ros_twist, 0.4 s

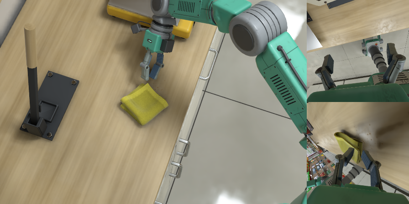R 557 -439 43, -4 70 -71, -50 -63 -59, 22. L 496 188 349, 0 0 -100, 0 -100 0, 116. Base. Camera 321 190 1377, 13 -38 -92, -93 -37 2

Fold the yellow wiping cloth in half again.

right_twist: {linear: {x: -0.002, y: 0.027, z: -0.023}, angular: {x: 0.00, y: 0.00, z: 0.00}}
right_gripper: {position: 0.022}
left_twist: {linear: {x: 0.000, y: 0.000, z: 0.000}, angular: {x: 0.00, y: 0.00, z: 0.00}}
left_gripper: {position: 0.116}
cmd_vel: {linear: {x: 0.000, y: 0.000}, angular: {z: 0.000}}
